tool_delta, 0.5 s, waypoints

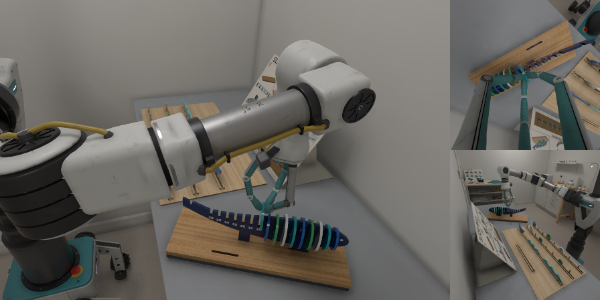R 106 432 404, -8 100 2, -39 -5 92, 1, tips 0 -7 198, 8 4 200, -5 0 197. Base. Camera 1429, 3 59 81, 100 -5 0

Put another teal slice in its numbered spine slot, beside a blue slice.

R499499518500500500501t500509496i481490492m511496496 B500500500
